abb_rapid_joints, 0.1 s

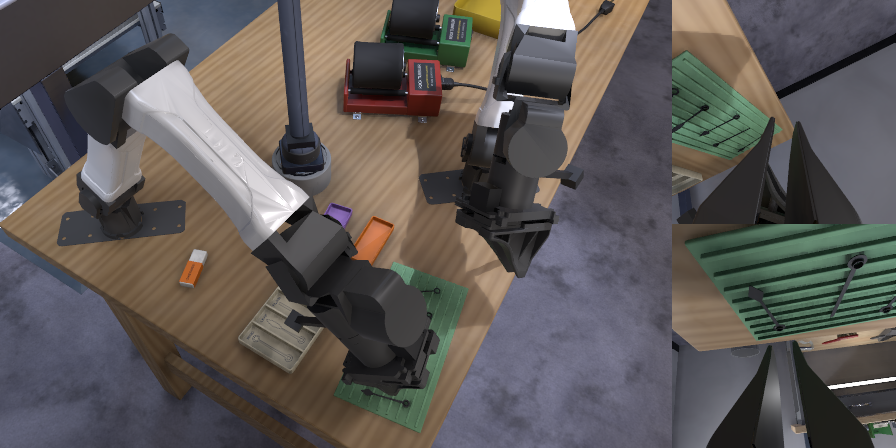R joints 45 30 91 23 81 -11, 403 68 41, 31 53 -79, -86 51 1, 14. L joints 20 -33 136 43 90 -52, 299 251 113, 53 -19 -83, 82 35 45, 15. Camera 646 -42 708, -60 9 -79, 15 99 1
T_ROB_R: MoveAbsJ [44.9,29.6,90.8,22.9,80.8,-11.4], vmax, fine, tool0;
T_ROB_R: g_MoveTo 13.8;
T_ROB_L: MoveAbsJ [19.8,-33.2,136.0,43.3,90.3,-52.3], vmax, fine, tool0;
T_ROB_L: g_MoveTo 14.5;

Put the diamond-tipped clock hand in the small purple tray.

T_ROB_R: MoveAbsJ [44.4,30.9,90.3,22.8,81.4,-11.8], vmax, fine, tool0;
